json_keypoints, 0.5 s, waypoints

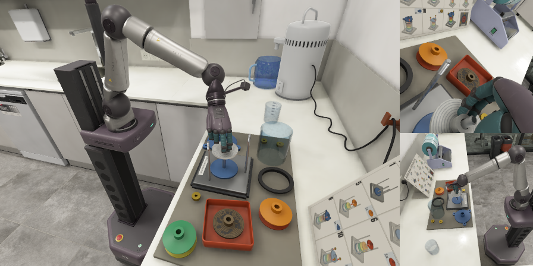R 576 -104 140, 5 -1 -100, 38 -92 3, 21, tips 15 28 124, 24 64 125, 6 64 125, -10 43 56, -22 42 51. Base. Camera 689 -626 567, -29 76 -57, 94 33 -5
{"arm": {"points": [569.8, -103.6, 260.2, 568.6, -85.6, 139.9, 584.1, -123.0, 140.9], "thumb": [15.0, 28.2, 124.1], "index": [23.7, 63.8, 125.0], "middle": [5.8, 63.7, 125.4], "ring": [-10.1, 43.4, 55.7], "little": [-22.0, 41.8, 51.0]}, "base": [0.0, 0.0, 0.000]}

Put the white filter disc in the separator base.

{"arm": {"points": [534.2, -118.6, 200.9, 569.0, -92.8, 88.3, 578.7, -116.1, 88.8], "thumb": [15.9, 42.1, 120.9], "index": [22.7, 57.8, 123.0], "middle": [5.7, 56.6, 122.4], "ring": [-10.2, 43.7, 55.6], "little": [-21.6, 41.8, 51.0]}, "base": [0.0, 0.3, 0.000]}
